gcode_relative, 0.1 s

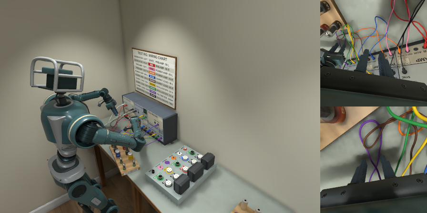R 476 -52 835, 4 -3 -100, 56 83 -1, 34. L 463 207 1009, 27 -26 -93, 68 73 -1, 25. Base. Camera -251 -1101 1779, 61 66 -44, 72 -69 -2

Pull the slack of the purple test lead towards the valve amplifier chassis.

T1 G91 G1 X-0.7 Y0.3 Z-4.8
